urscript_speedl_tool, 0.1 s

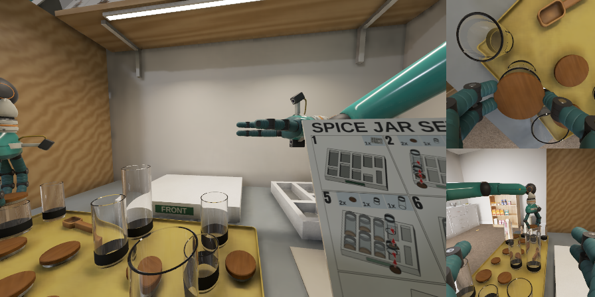R 62 -22 341, -99 -1 -14, -14 1 99, 121, tips 0 -70 146, 12 68 147, -12 68 147. L -504 136 336, -1 100 3, 61 4 -79, 51, tips 0 34 145, 12 -34 146, -12 -34 146. Base. Camera 236, 0 8 100, 100 0 0

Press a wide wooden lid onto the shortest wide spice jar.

speedl(in_tool([0.000, 0.000, 0.000, 0.00, 0.00, 0.00]), a=5) # right
rq_move(40) # right
set_thumb([0.000, -0.114, -0.029]) # right
set_index([0.000, 0.087, -0.019]) # right
set_middle([0.000, 0.087, -0.019]) # right
speedl(in_tool([-0.001, 0.010, 0.050, 0.00, 0.00, 0.00]), a=5) # left
rq_move(182) # left
set_thumb([0.000, 0.000, 0.000]) # left
set_index([0.000, 0.000, 0.000]) # left
set_middle([0.000, 0.000, 0.000]) # left
set_base([0.000, 0.000, 0.00])
